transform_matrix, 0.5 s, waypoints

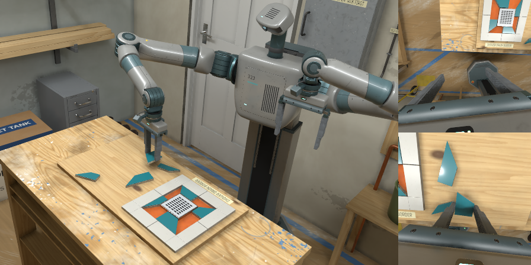R 516 -275 66, 0 0 -100, -26 -96 0, 56. L 443 273 329, 0 0 -100, 0 -100 0, 128. Camera 1594 582 974, -74 -44 -50, -55 83 8
right matrix: 0.965 -0.263 -0.005 0.516 -0.263 -0.965 0.003 -0.275 -0.005 -0.001 -1.000 0.066; gripper: 0.056
left matrix: 1.000 0.000 -0.001 0.443 0.000 -1.000 0.001 0.273 -0.001 -0.001 -1.000 0.329; gripper: 0.128

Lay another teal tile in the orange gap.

right matrix: 0.510 -0.860 0.002 0.633 -0.860 -0.510 0.001 -0.171 0.000 -0.002 -1.000 0.067; gripper: 0.050
left matrix: 1.000 0.000 -0.001 0.444 0.000 -1.000 0.001 0.273 -0.001 -0.001 -1.000 0.328
